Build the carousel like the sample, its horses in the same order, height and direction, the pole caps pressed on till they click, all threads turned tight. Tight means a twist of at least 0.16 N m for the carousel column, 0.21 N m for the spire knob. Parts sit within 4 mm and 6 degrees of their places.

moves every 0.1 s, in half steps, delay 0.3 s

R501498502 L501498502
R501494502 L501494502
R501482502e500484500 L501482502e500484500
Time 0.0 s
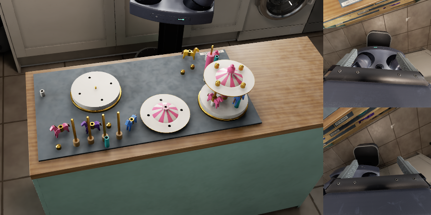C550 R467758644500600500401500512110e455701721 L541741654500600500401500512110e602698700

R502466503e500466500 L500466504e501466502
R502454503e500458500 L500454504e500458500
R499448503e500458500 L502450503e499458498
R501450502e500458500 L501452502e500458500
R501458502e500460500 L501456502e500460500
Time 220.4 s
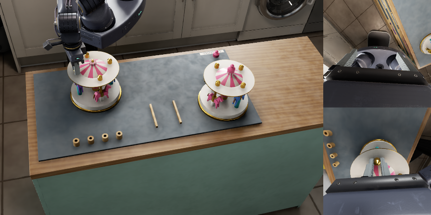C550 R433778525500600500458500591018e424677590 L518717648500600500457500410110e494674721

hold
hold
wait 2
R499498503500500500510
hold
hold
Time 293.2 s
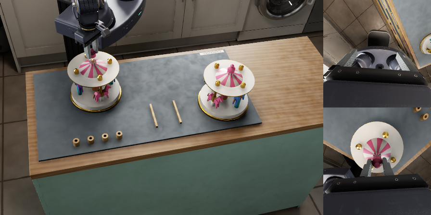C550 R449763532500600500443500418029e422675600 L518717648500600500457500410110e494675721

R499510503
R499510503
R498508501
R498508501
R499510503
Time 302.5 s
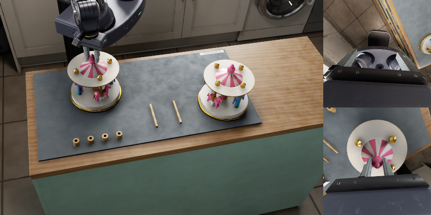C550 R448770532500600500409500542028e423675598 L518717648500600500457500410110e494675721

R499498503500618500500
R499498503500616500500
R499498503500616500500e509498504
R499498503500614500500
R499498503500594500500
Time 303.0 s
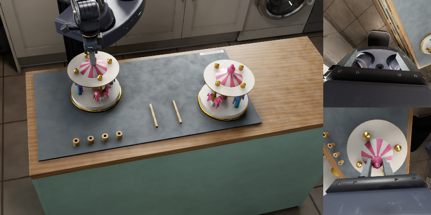C550 R448770533500600500498500600028e423675598 L518717648500600500457500410110e494675721

R499498503500568500511
R499498503500536500500
R499498503500512500500
hold
hold
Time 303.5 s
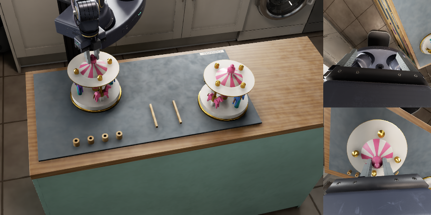C550 R448770533500600500578500563028e425675598 L518717648500600500457500410110e494675721

hold
hold
hold
R498498501500476500500
R498498501500446500500
R499500503500416500500
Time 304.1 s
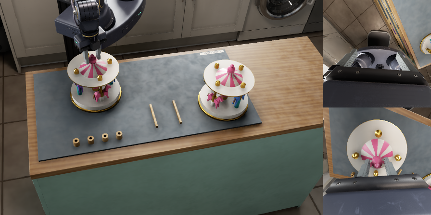C550 R448770533500600500581500559039e425675598 L518717648500600500457500410110e494675721

R499500503499396498500
R499498503499386498500
R499498503500382500500
R498498501500384500500
R498498501500382500500
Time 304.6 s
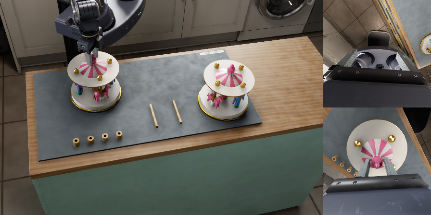C550 R448770533500600500525500597039e424675598 L518717648500600500457500410110e494675721

R499498503500382500500
R499498503500380500500
R498500501500384500500
R498500501500382500500
R499498503500384500500
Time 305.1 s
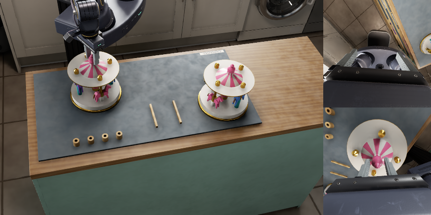C550 R448770533500600500425500566039e423675598 L518717648500600500457500410110e494675721

R499498503500380500500
R499498503500380500500
R498498501500384500500
R498498501500382500500
R499498503500382500500
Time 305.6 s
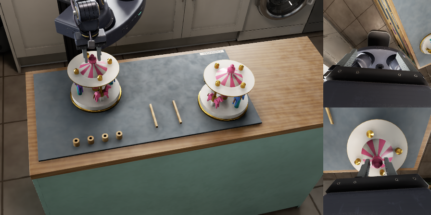C550 R448770533500600500408500462039e423675597 L518717648500600500457500410110e494675721

R499498503500384500500
R499498503499382498500
R498500501499380498500e504498502
R499500503500384500500
R499498503498382501500
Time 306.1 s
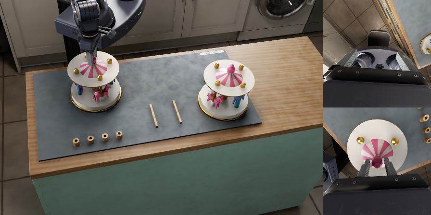C550 R448770533500600500493500400039e422676597 L518717648500600500457500410110e494675721

R501498502500380500500
R498498501500384500500
R498498501500388500500
R499498503500406500500
R499498503500432500460
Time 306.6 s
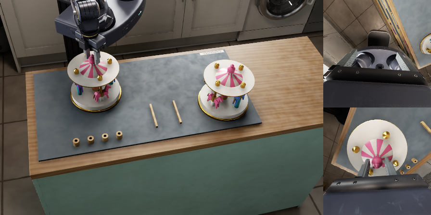C550 R448770533500600500586500449039e422675597 L518717648500600500457500410110e494675721

R499500503499462498500
hold
hold
hold
hold
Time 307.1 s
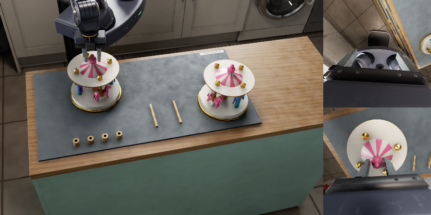C550 R448770533500600500599500511039e422676597 L518717648500600500457500410110e494675721

R498498501500504500500
R498498501500524500500
R499498503500550500500
R499498503500582500500
R498498501500604500500
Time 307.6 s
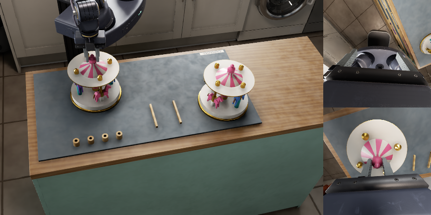C550 R448770533501600500600499507028e422676597 L518717648500600500457500410110e494675721

R498498501501616502500
R499498503501616502500
R499498503500618500500
R498498501500616500500
R498498501500618500500
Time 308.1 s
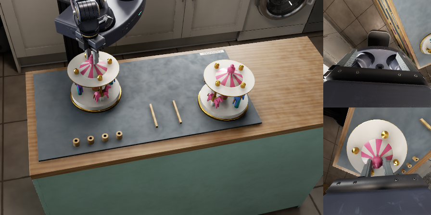C550 R448770533500600500569500428028e422676597 L518717648500600500457500410110e494675721

R499498503500618500500
R499498503500616500500
R499498503500616500500
R499498503500618500500e510498501
R499498503500620500500
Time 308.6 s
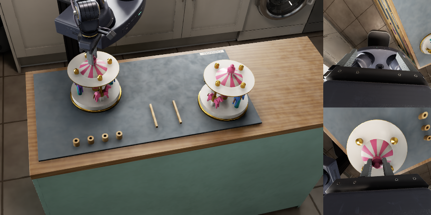C550 R448770532500600499466499406028e422675597 L518717648500600500457500410110e494675721

R499498503500618500500
R499498503500616500500
R499498503500618500500
R499498503500618500500
R499498503500618500500
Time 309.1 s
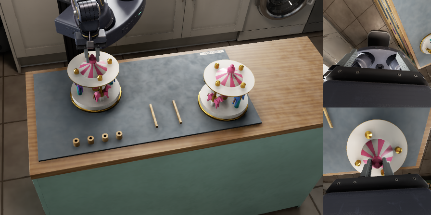C550 R448770532499600500401499488028e423675597 L518717648500600500457500410110e494675721

R499498503500618500500
R499498503500618500500
R499498503500618500500
R499498503500618500500
R499498503500618500500
